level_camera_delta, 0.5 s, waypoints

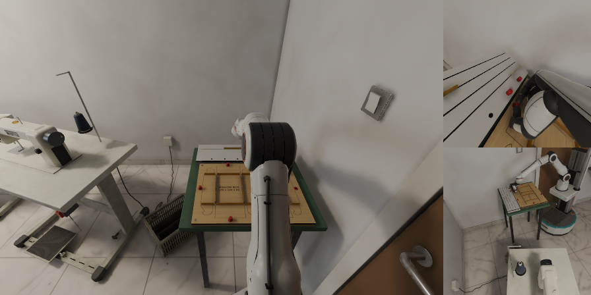R 221 658 735, 0 100 0, 98 0 18, 0, tips 25 52 152, 26 80 155, 9 64 89, -14 60 79, -31 60 72. Base. Head -23 36. Camera 1473, 0 59 81, 100 0 0

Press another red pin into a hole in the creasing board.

R500491502500501500503t500498500i500502500m500500500r500500500l501500500 B500500500
